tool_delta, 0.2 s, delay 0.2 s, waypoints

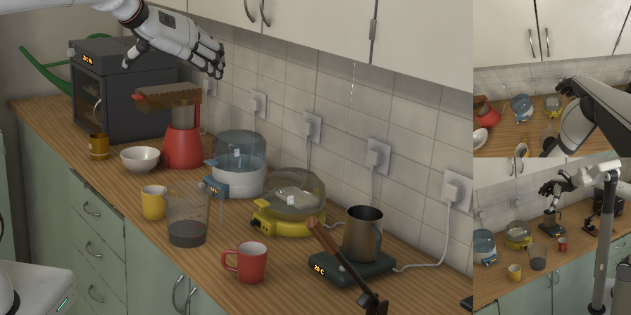R -137 325 1419, -8 80 60, 99 -2 17, 136, tips 21 -33 165, 30 166 166, 6 166 166, -18 167 162, -40 164 134. Camera 797, 1 36 93, 100 -3 0

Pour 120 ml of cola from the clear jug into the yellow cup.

R488514536520496472500t500499499i500500500m500500500l500499500
